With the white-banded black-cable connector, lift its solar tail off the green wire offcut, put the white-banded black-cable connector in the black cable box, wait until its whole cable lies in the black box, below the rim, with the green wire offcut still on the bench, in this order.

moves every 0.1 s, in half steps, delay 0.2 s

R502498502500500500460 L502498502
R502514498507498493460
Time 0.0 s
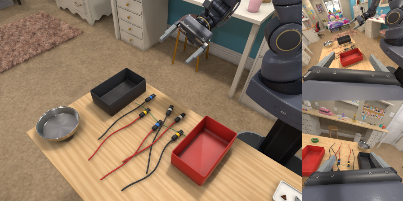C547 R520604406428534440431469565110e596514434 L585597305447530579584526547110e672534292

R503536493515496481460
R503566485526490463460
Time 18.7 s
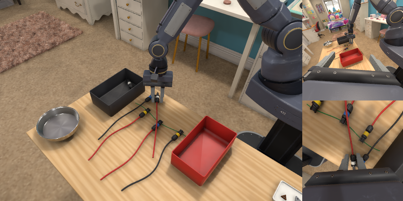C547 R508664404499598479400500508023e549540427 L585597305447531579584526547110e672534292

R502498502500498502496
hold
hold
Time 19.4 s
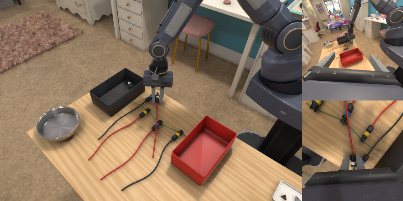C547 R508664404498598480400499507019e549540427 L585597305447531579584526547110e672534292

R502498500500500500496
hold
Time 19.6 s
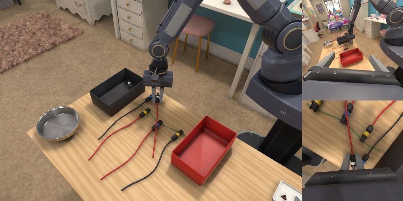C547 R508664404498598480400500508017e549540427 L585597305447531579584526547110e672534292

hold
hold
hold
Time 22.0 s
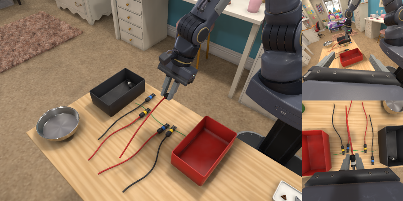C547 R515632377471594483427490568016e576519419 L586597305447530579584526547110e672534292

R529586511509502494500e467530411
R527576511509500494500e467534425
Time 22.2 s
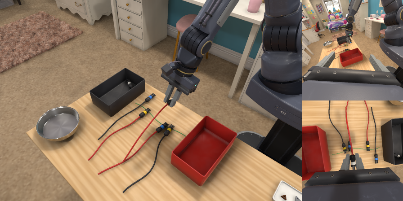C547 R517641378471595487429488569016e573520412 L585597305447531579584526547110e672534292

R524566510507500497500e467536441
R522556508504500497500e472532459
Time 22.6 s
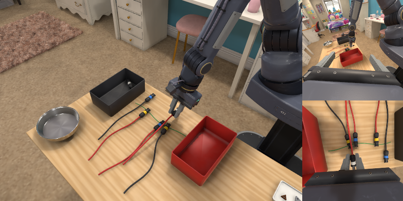C547 R522657380475596493429486569016e567527396 L586597305447530579584526547110e672534292

R508522500
R504510501
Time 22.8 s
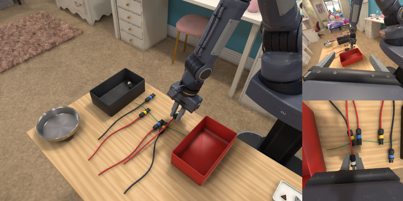C547 R524661380475597494429486569016e564530392 L586597305447530579584526547110e672534292

hold
hold
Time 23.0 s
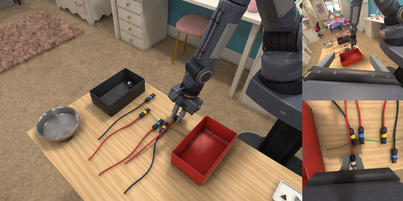C547 R525664380475597494428486569016e562532391 L586597305447530579584526547110e672534292

hold
hold
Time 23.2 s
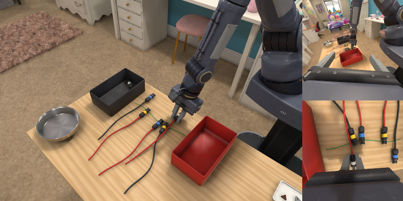C547 R525664380475597494428486569016e562532391 L586597305447530579584526547110e672534292

hold
R500498502
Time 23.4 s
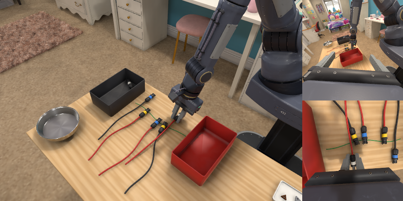C547 R525664380475597493428486569016e562532391 L586597305447530579584526547110e672534292

hold
hold
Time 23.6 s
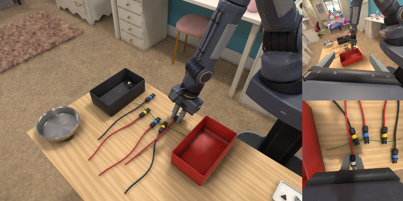C547 R525664380475597493428486569016e562532391 L586597305447530579584526547110e672534292

hold
hold
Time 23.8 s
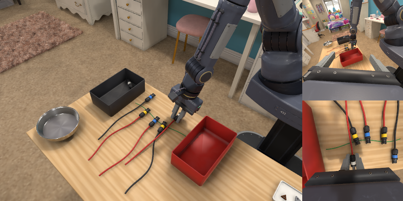C547 R525664380475597493428486569016e562532391 L586597305447530579584526547110e672534292

hold
hold
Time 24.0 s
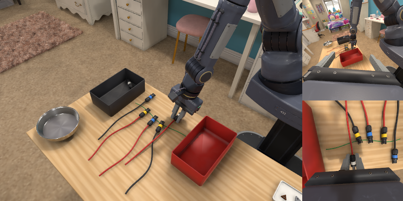C547 R525664380475597493428486569016e562532391 L586597305447530579584526547110e672534292

hold
hold
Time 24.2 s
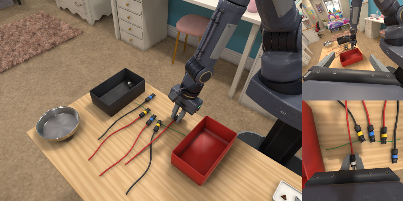C547 R525663380475597493428486569016e562532391 L586597305447530579584526547110e672534292

hold
hold
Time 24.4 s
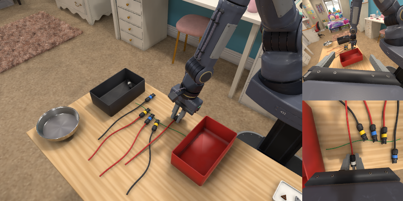C547 R525664380475597493428486569016e562532391 L586597305447530579584526547110e672534292

hold
hold
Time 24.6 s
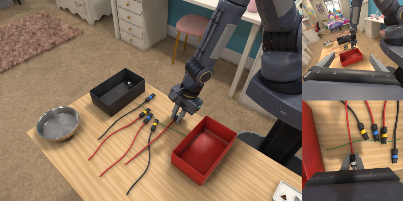C547 R525664380475597493428486569016e562532391 L586597305447530579584526547110e672534292

hold
hold
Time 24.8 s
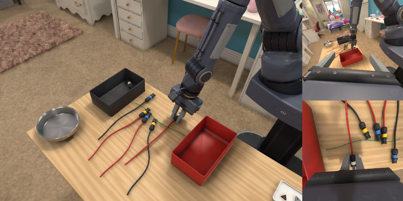C547 R525664380475597493428486569016e562532391 L586597305447530579584526547110e672534292

hold
hold
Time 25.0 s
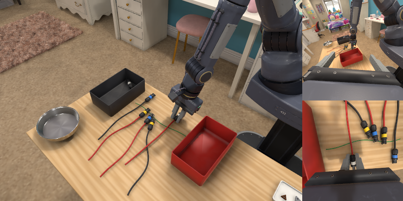C547 R525664380475597493428486569016e562532391 L586597305447530579584526547110e672534292

R502490500
R506480497
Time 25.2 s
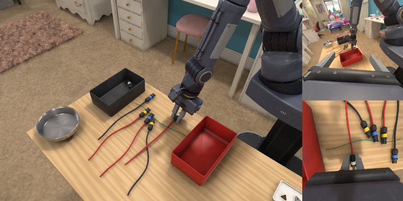C547 R525664380475597493428486569016e562532391 L586597305447530579584526547110e672534292

R512478490502498500500 L502498502
R518486486502496500500
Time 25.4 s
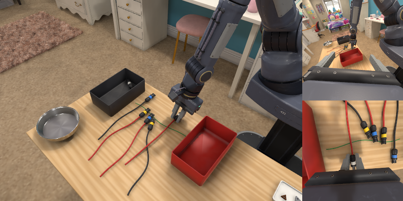C547 R525662380475597493428486568016e562532391 L585597305447530579584526547110e672534292

R519494484502494500500
R521498484500492498500
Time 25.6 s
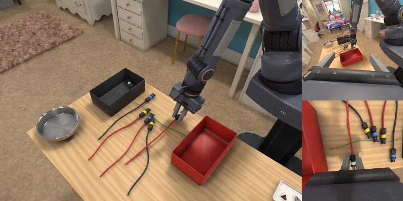C547 R526660379476597494428486568016e565530391 L586597305447530579584526547110e672534292

R519504482497492496500
R516508487495496495500
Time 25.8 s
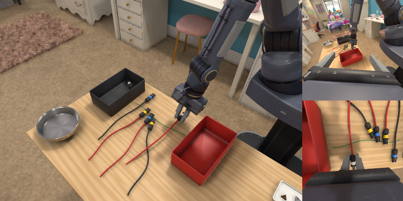C547 R528660377476597494426486566016e566529389 L586597305447530579584526547110e672534292

R511514492495498493500
R507514495492498491500
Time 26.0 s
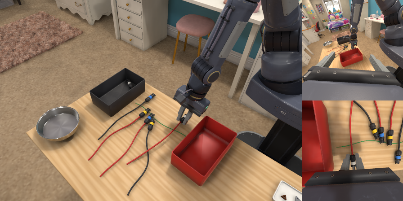C547 R530661375478597492424488564016e567529389 L586597305447530579584526547110e672534292

R504512499
R502506502495500497500
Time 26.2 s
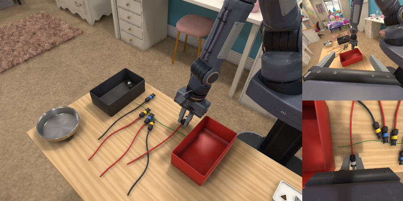C547 R531662374481598490424491564016e565530390 L586597305447530579584526547110e672534292

hold
R500498500
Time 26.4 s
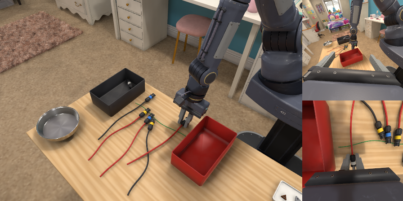C547 R531664374482598488423494564016e562531393 L585597305447530579584526547110e672534292

hold
hold
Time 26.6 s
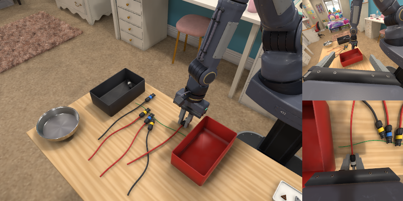C547 R531664374483598487423495564016e561532394 L586597305447530579584526547110e672534292

R502498502500500500515
R502498502500500500507
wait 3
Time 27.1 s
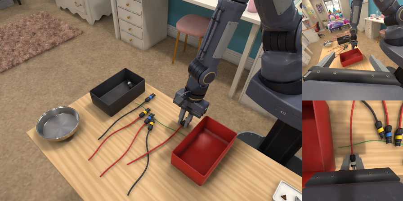C547 R531664374483598487423495564016e561531394 L586597305447530579584526547110e672534292

hold
hold
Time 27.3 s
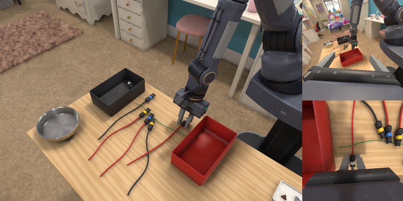C547 R531664374483598487423495564023e561531394 L586597305447530579584526547110e672534292

R502484500
R500468500
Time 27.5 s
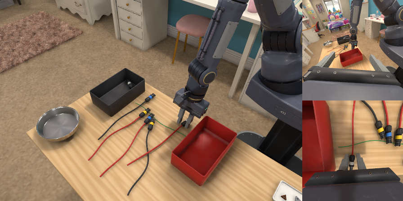C547 R531664374483598487423495564023e561531394 L586597305447530579584526547110e672534292

R498454502
R496448501
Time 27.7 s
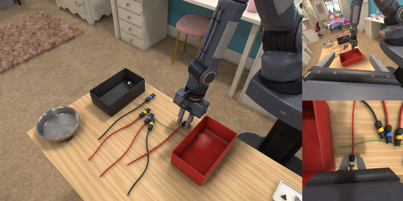C547 R531663374483598488423495564023e562531395 L585597305447530579584526547110e672534292

R488430500
R476422501500496500500
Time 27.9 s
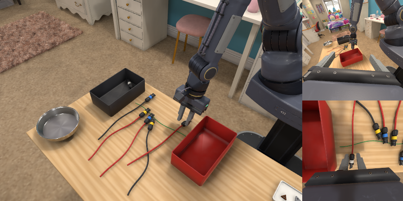C547 R531658374483598487423495564023e565528396 L586597305447530579584526547110e672534292

R452436503496486501500e514484540
R429466503492474500500e474508544
